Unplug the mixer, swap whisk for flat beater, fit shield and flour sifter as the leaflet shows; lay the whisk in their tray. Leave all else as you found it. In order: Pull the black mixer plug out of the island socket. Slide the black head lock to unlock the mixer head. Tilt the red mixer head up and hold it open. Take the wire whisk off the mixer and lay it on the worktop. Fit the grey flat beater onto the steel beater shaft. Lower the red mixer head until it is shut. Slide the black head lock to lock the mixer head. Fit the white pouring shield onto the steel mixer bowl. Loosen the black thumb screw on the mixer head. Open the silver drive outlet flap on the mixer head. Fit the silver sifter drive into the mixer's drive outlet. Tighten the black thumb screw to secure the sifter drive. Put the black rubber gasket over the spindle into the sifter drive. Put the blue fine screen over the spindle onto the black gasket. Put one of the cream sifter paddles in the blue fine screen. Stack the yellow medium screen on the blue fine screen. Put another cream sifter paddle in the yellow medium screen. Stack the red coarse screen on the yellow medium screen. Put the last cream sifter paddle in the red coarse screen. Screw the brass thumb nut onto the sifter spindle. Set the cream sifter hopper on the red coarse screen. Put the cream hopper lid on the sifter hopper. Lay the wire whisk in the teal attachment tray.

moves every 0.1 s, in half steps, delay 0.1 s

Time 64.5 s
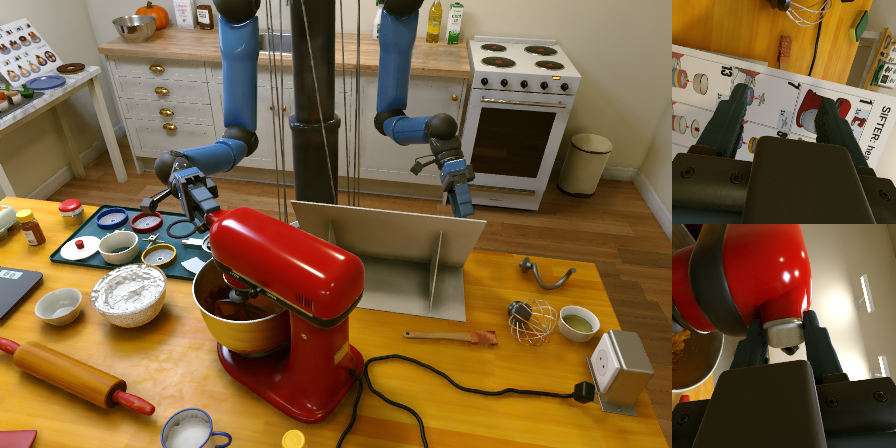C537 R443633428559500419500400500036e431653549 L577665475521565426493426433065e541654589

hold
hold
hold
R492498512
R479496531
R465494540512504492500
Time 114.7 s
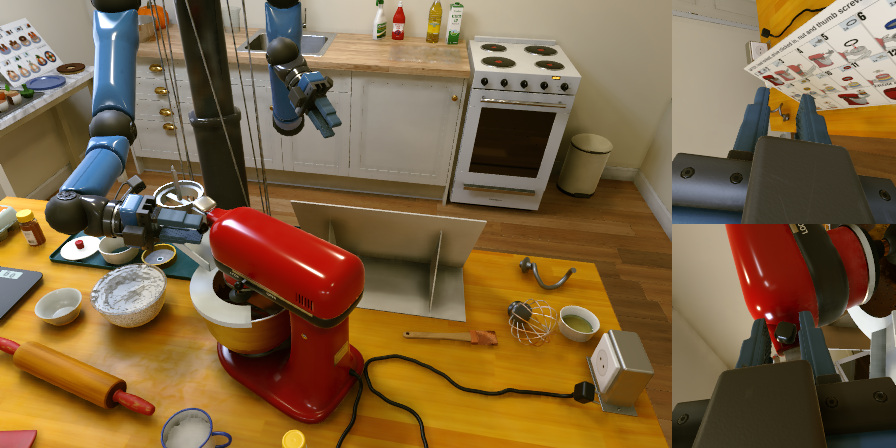C537 R439633420599516501484598511029e370622498 L505617495555550433454585526028e465651584

L623508555468466521500
L623508555468466521500
L623510555467468519500
L623510555467468519500
L621508556466468517500
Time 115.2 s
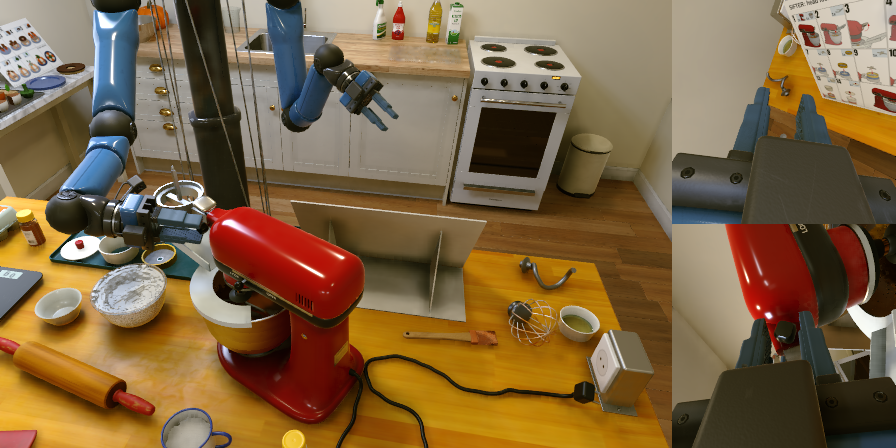C537 R439633420599516501484598511029e370622498 L539620510566542438436575483028e470653594

L622508558464470518500
L614508554466474517500
L589504542473480512500
L558502527482486508500
L527502512
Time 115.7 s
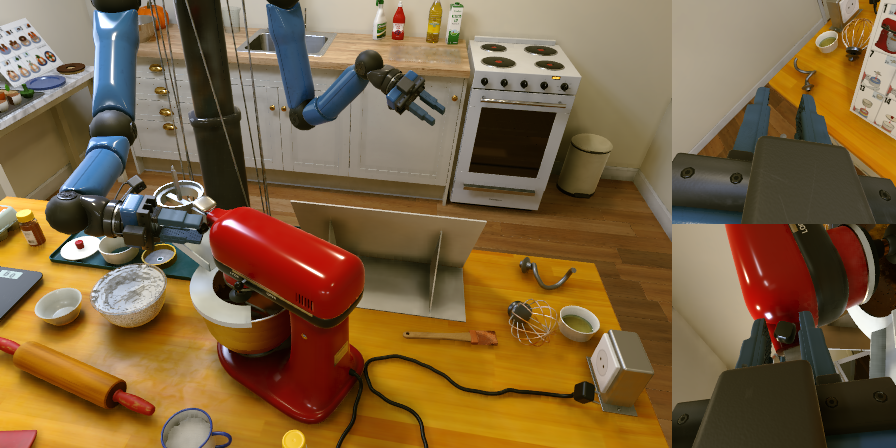C537 R439633420599516501484598511029e370622498 L567622524574534443434555448028e475652596

hold
hold
hold
hold
R500498500500500500471
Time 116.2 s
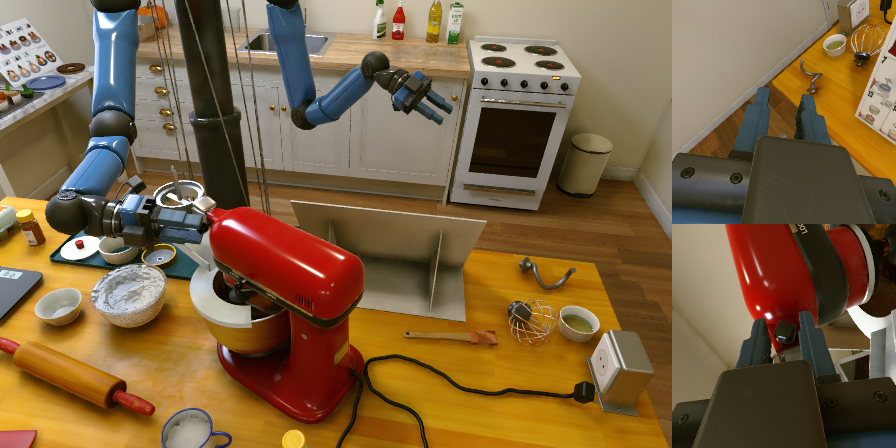C537 R439633420599516501484598511029e370622498 L569622525575534443435554446028e475652596

hold
hold
hold
hold
hold
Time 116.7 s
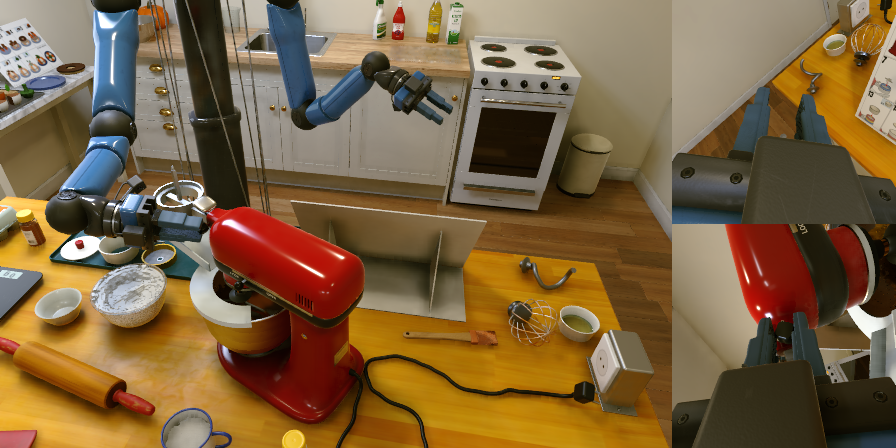C537 R439633420599516501484598511019e370622498 L569622525575534443435554446028e475652596

hold
R500500500507500510500
R500500500518500525500
R498502501526500539500
R498502501532500547500
R498502501536500552500
